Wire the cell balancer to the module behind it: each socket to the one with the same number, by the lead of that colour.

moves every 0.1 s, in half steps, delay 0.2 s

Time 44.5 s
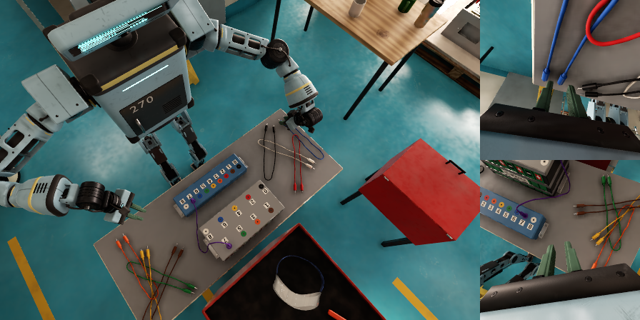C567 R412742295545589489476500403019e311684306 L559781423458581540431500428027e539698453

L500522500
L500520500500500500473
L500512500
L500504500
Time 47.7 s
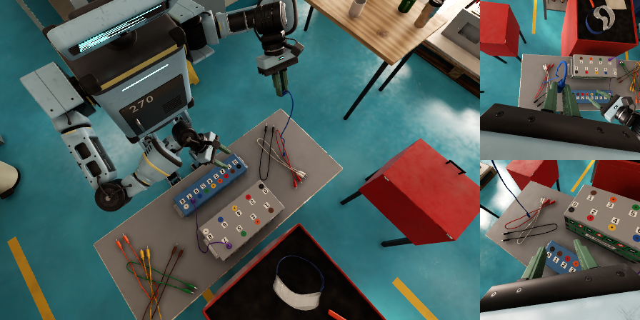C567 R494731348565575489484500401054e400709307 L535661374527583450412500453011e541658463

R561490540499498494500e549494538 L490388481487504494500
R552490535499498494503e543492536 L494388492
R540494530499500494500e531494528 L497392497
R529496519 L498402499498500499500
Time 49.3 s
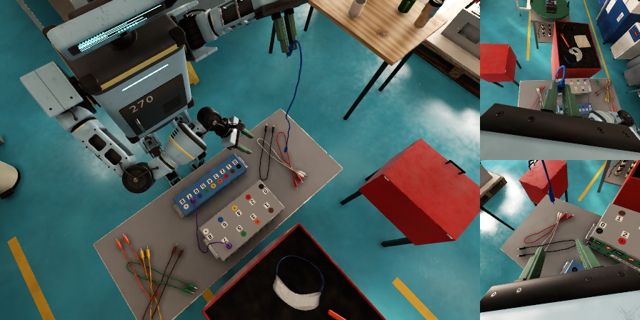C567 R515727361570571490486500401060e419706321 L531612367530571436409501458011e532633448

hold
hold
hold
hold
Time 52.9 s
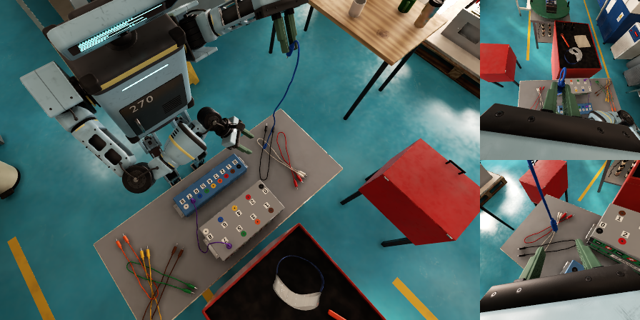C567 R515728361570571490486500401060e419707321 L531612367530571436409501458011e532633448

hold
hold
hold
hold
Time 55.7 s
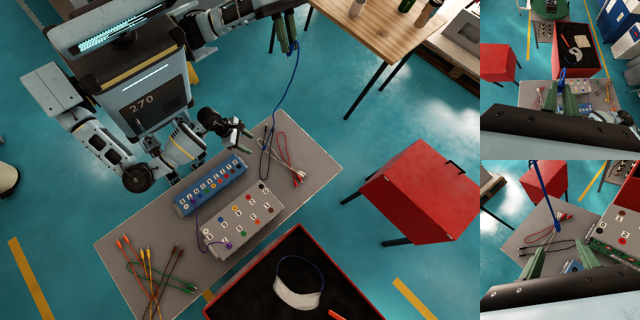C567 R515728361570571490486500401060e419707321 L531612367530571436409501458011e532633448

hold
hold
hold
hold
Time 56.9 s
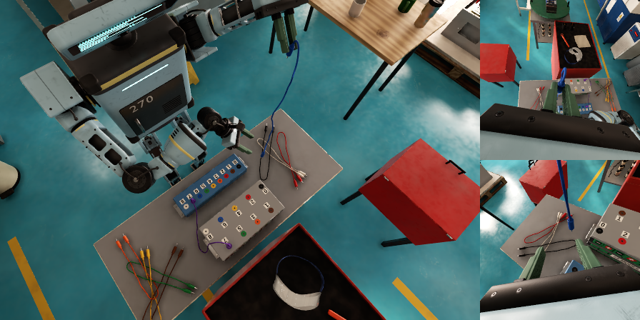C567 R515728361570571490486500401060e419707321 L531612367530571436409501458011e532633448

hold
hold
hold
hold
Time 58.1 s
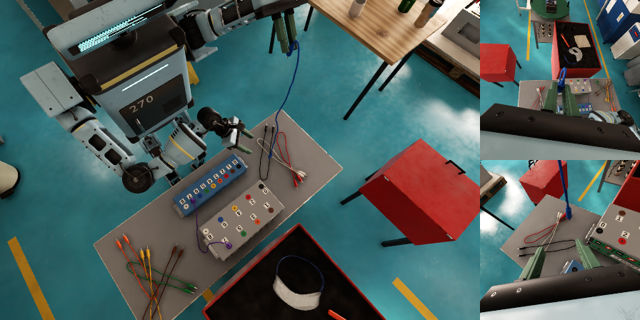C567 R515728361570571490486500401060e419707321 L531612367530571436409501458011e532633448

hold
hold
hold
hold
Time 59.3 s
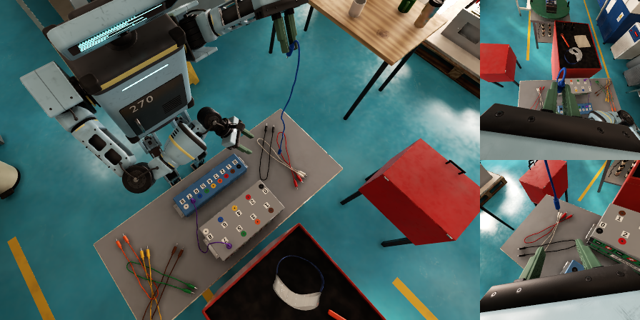C567 R515728361570571490486500401060e419707321 L531612367530571436409501458011e532633448

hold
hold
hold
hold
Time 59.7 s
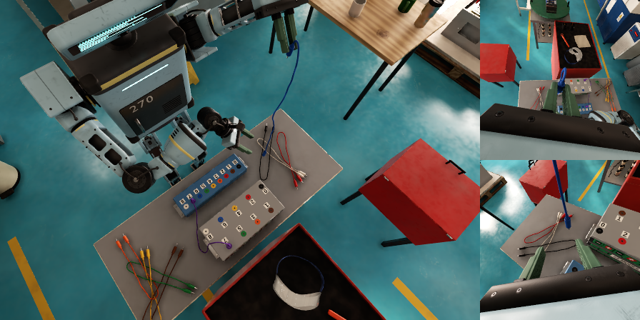C567 R515727361570571490486500401060e419707321 L531612367530571436409501458011e532633448

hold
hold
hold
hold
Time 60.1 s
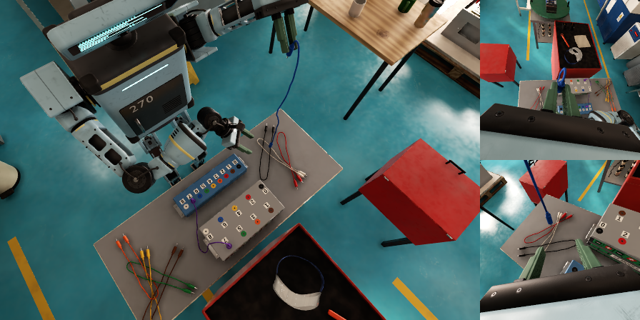C567 R515728361570571490486500401060e419707321 L531612367530571436409501458011e532633448

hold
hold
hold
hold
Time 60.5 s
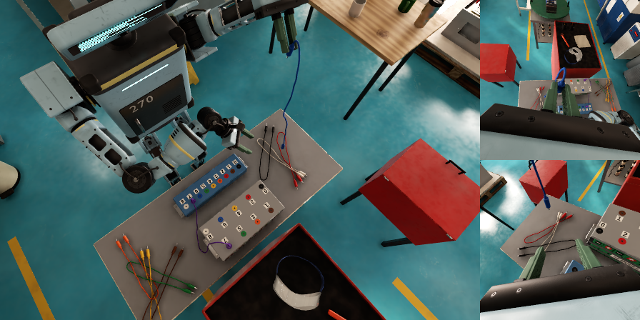C567 R515728361570571490486500401060e419707321 L531612367530571436409501458011e532633448

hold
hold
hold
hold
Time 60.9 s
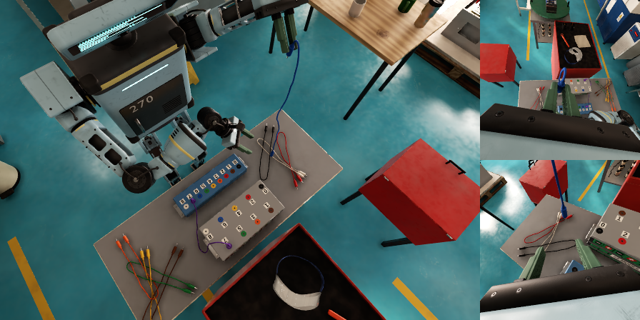C567 R515728361570571490486500401060e419707321 L531612367530571436409501458011e532633448

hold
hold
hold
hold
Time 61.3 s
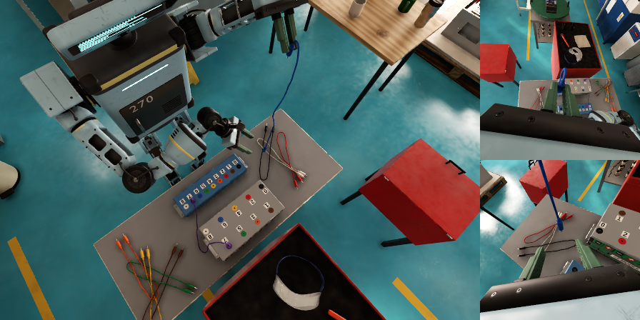C567 R515728361570571490486500401060e419707321 L531612367530571436409501458011e532633448

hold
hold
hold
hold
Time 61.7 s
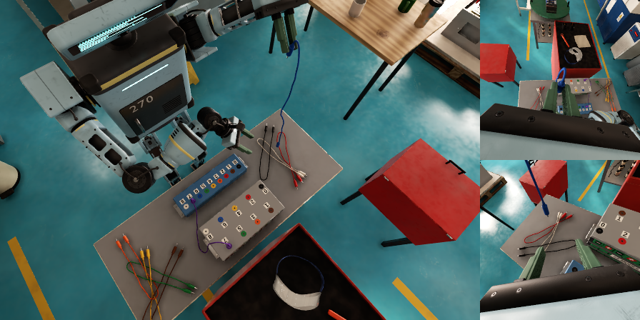C567 R515728361570571490486500401060e419707321 L531612367530571436409501458011e532633448

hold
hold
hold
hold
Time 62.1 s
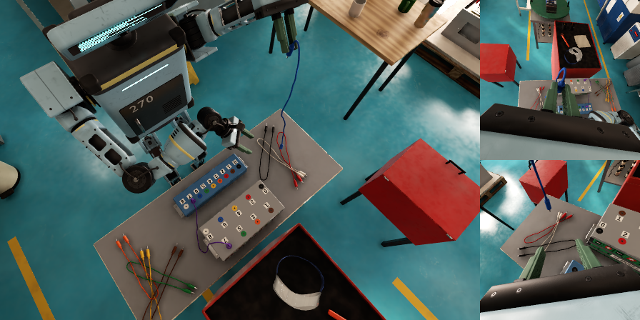C567 R515728361570571490486500401060e419707321 L531612367530571436409501458011e532633448

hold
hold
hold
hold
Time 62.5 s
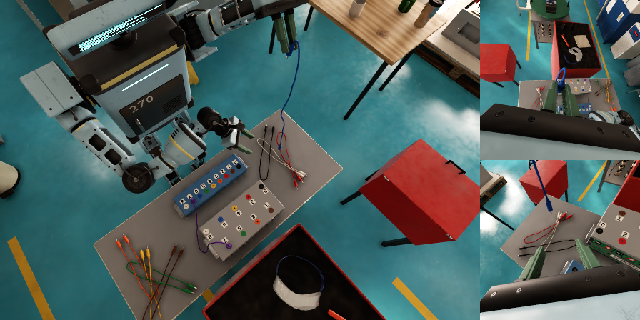C567 R515728361570571490486500401060e419707321 L531612367530571436409501458011e532633448

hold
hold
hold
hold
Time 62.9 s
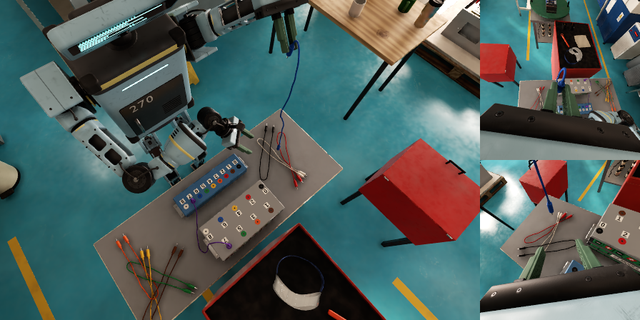C567 R515728361570571490486500401060e419707321 L531612367530571436409501458011e532633448

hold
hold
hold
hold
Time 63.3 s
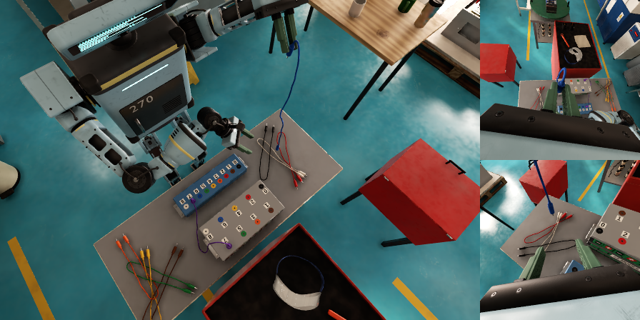C567 R515728361570571490486500401060e419707321 L531612367530571436409501458011e532633448

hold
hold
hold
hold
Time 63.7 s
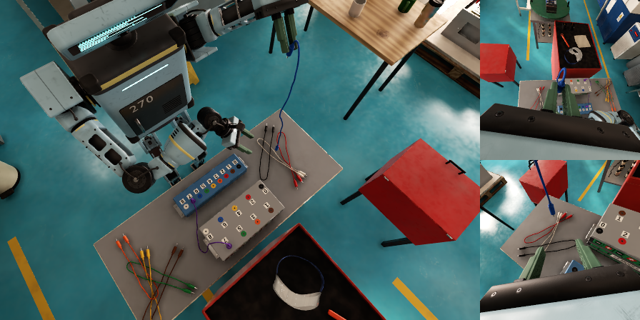C567 R515728361570571490486500401060e419707321 L531612367530571436409501458011e532633448

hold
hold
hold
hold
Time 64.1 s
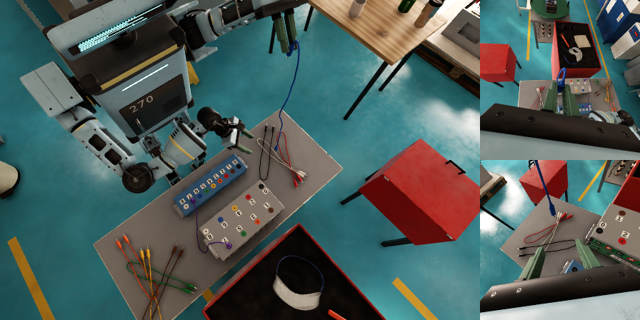C567 R515728361570571490486500401060e419707321 L531612367530571436409501458011e532633448

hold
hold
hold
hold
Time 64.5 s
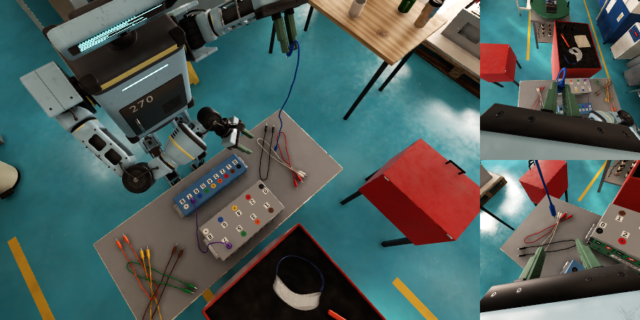C567 R515728361570571490486500401060e419707321 L531612367530571436409501458011e532633448

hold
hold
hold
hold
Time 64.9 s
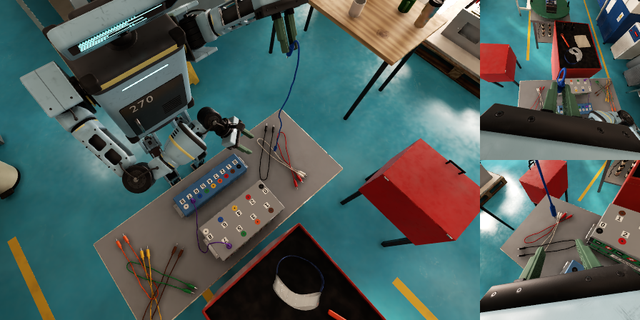C567 R515728361570571490486500401060e419707321 L531612367530571436409501458011e532633448

R523504498498500499496
R548506495500500497489 L500500500499500502500
R568508493
R577510491500500500497
R572508492
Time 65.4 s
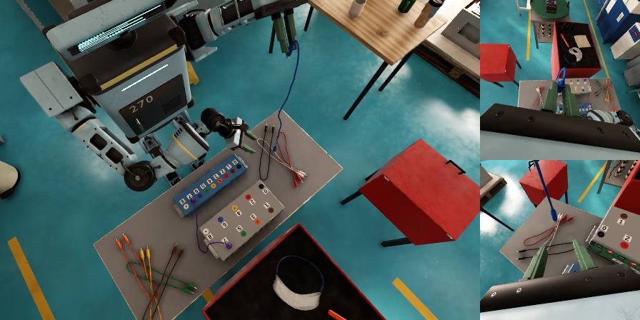C567 R520728361570570490486500401049e421706323 L531612367530571436409500458011e533633448

R562504491
R549500494
R538498495
R523498498
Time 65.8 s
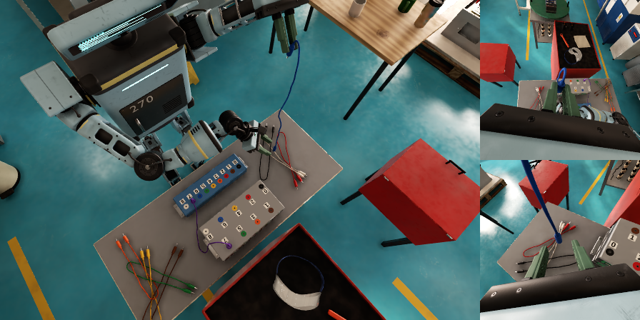C567 R535730359570571490486500401046e429702331 L531612367529571436409500458011e533633448

hold
R500500500
R498500499498500499460
R500500500498500499460
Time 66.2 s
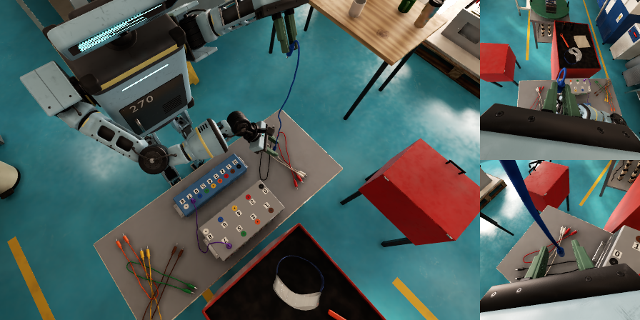C567 R541730358570571490486500401046e432700335 L531612367529571436409500458011e533633448

R500500500500500500460
R500500500500500500468
hold
hold
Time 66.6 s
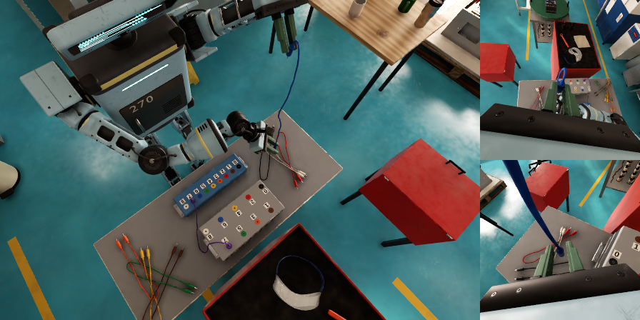C567 R540730358570570490486500401017e431701335 L531612367529571436409500458011e533633448

R497502497500502500500 L500502500
R487500484500504500500 L495516496502502501500
R473500467502506501500 L489532494506502502500
R458500447502510501500e467508449 L485546490507502504500
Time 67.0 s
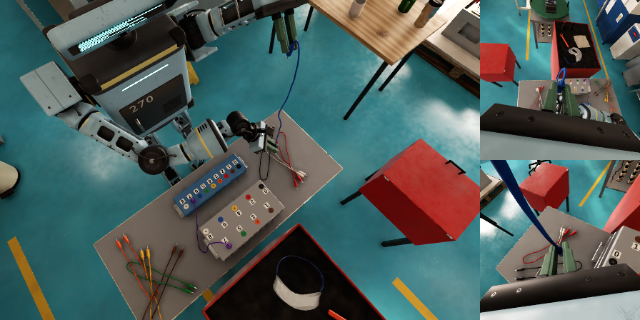C567 R540730358570570489485500401011e431701335 L531612367529571436409500458011e533633448

R445498434500514500500e456510440 L482556488510502503500
R439498426500516500500e449512440 L479566488512502505500
R439498426500516500500 L478568489513502506500
R439498424500516500500 L478574489515502507500
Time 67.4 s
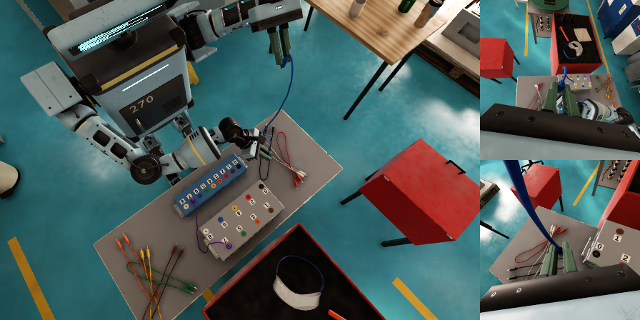C567 R533730350570570485479500402011e424703325 L528620365527574438409500459011e534637448

R439500424500514500500 L477576487515502507500
R439500424502514501500 L476576485513502506500
R437498425502516501500e443502456 L476576485513504506500
R437498425500516500500e442498460 L475576487513504506500
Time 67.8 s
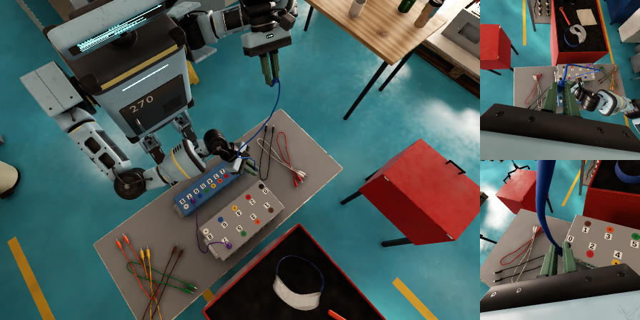C567 R518729331567570476467500406011e412706314 L523638362523582447408500461011e536642446

R439500426500516500500e441500464 L475576487513502506500
R439498426500516500500 L475574487513502506500
R437500425500516500500 L477576487515504507500
R439498424500516500500 L477576487513504506500e504520483
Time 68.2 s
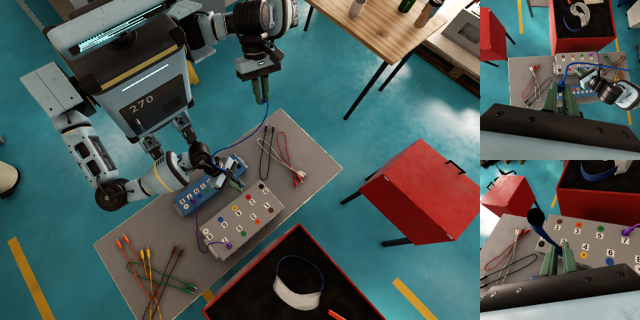C567 R504729315564570469456500410011e399706305 L518654359518587455407500463011e538647443

R440502428500514500500 L477574487513502506500
R449520440499512502500 L476572488515502504500
R462540455500510500500 L479568488512502505500
R481554476e473516501 L480564489512502505500
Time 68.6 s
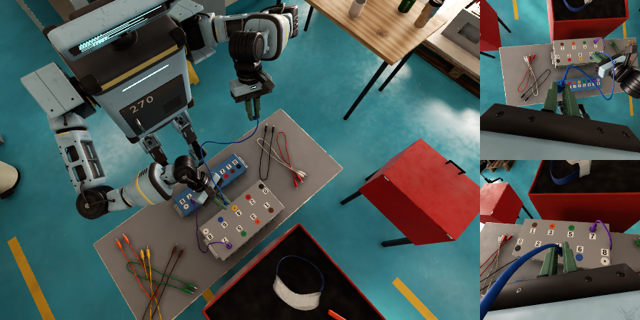C567 R492729300561570462447500415011e386707299 L513669357514592463407500465011e539652439

R495556491500502500500 L484558492510502503500
R501550498 L488544493507502504500
R500544500 L491532495506502502500
R499526502 L493518496
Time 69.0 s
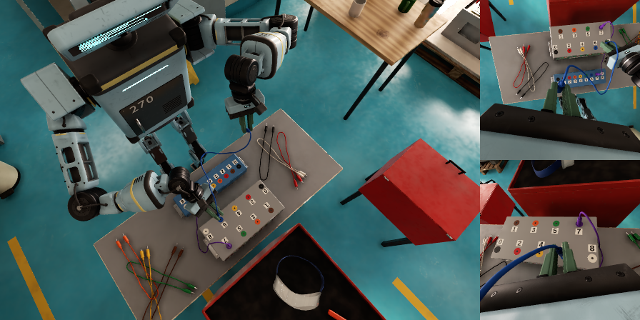C567 R485739292558570459442500419011e379711299 L508685354510596473406500466011e539657433

R500510500 L497506497502500501500
hold
hold
hold
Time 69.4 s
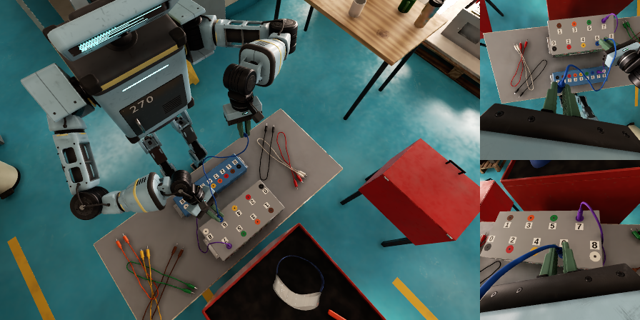C567 R485745292558570459442500419011e378713300 L507690353508597475406500467011e539659431

hold
hold
R506506499 L494488495494498498500
R508514499498500499500 L490476487487496494500
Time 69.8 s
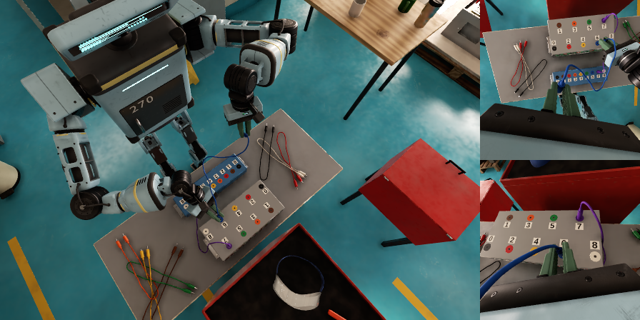C567 R485746292558570459442500419011e378713300 L507690353508597475406500467011e539659431

R506518499 L485460480479494491500
R501516498 L480448473475494490500
R500518500 L476440470470492489500
R499524502 L476438470467492486500e489466491
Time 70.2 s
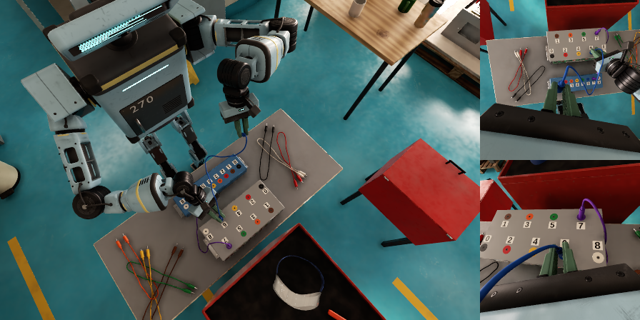C567 R486749292558570458442500419011e379715301 L504684350514593465407500464011e538657431

R499528502 L476436470467492486500
R499530502 L476434470467492486500
R499528502 L478434467467492486500
L480434468469492485500
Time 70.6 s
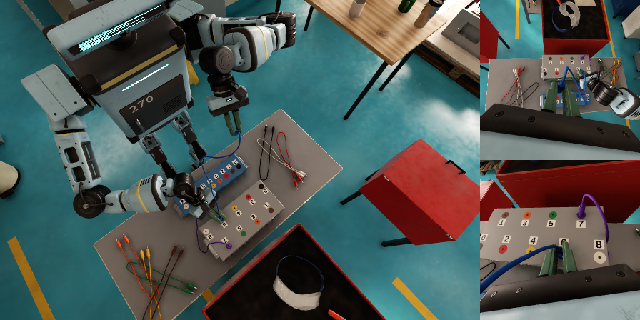C567 R486752292559569457442500419011e379716302 L499670343525580445409500458011e536650428

R500516503 L480438471471492484500
R500512503 L482442475475494487500
R500510503 L485454480480496489500
L490466487485496493500
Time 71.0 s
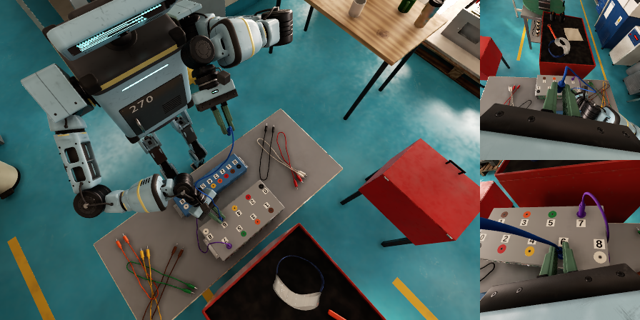C567 R486752291559568457442500419011e378717302 L494656337537562431412500453011e532643423

L495482493491498495500
hold
R500510503502498501500
hold
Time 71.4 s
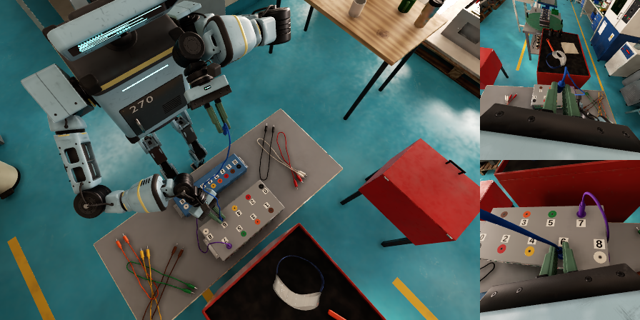C567 R486752291559569458442500419011e379717302 L492650335541554427413500451011e529639420

hold
hold
hold
L503500500
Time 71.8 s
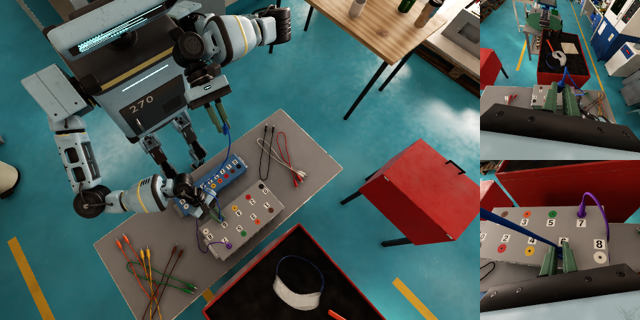C567 R486752291559569458442500418011e378717302 L492650335541554427413500451011e529639421

L503502500
L503502500
hold
hold
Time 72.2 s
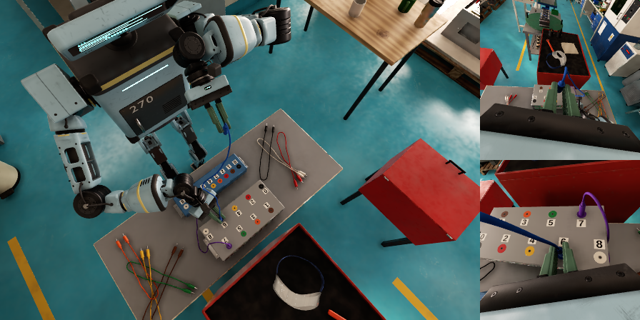C567 R486752291559569458442500418011e378717302 L492651335541554427413500451011e529640421

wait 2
R500504503
R500500503502500501510
R500498503502500501508
hold
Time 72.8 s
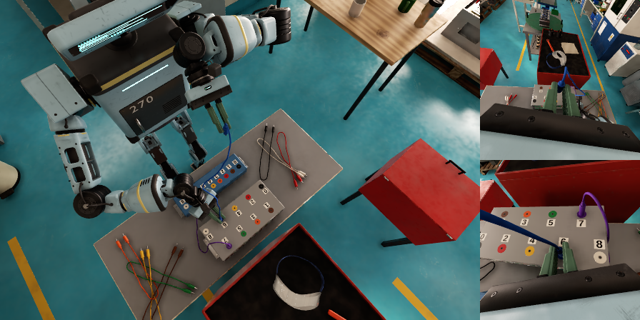C567 R486752291559569458442500418011e378717302 L492651335541554427413500451011e529640421

hold
R497498500 L497502497
R491482505 L482506490
R480464512e487482487 L464510484
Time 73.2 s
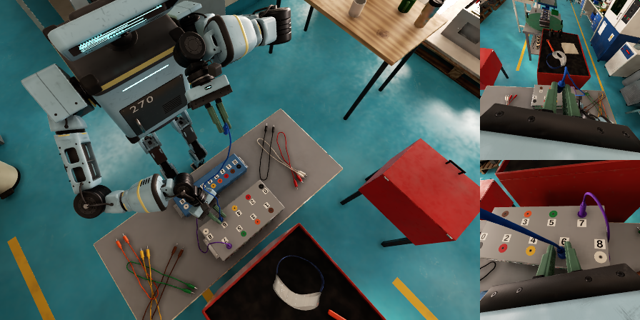C567 R486752292559569458442500418019e379717302 L492650335541554427413500451011e529640421

R463452516502498501500 L451510478
R446454518503496505500 L447512477
R425470516505490509500 L444516477
R406492511508484512500 L445520475
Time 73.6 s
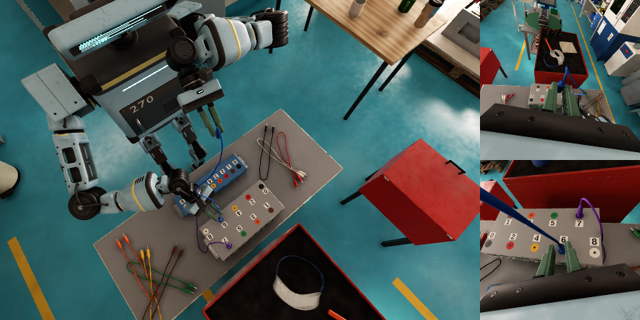C567 R482745294559569459443500418019e375713300 L486652332541554427413500451011e526638415

R394504509510482513500 L442536473
R393506507509480515500 L442558473
R394506509509480515500e399458494 L457586480
R394506509507482516500e399452503 L473610486
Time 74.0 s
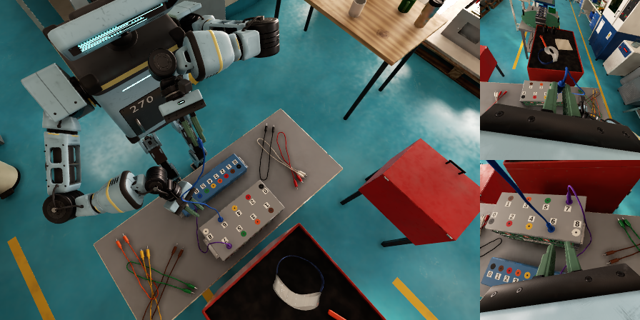C567 R463740297557576468451500413019e358708296 L473657326541554427413500451011e518637404

R394506509507482516500e400452511 L483624489
R396504507506480515500e404450516 L486626491500500500500
R400508508506482515500 L486634491
R415502505505486512500 L486628491
